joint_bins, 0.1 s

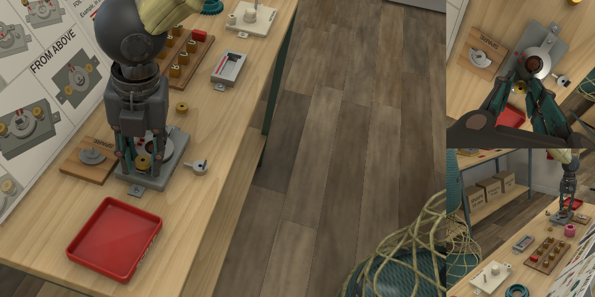R joints 135 -4 2 90 1 -45 109, 824 -168 55, 0 0 -100, -96 27 0, 33. Torso joints 571. Camera 851 293 567, -22 -65 -73, -97 24 8

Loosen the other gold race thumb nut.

128 121 120 128 143 127 157 0 128
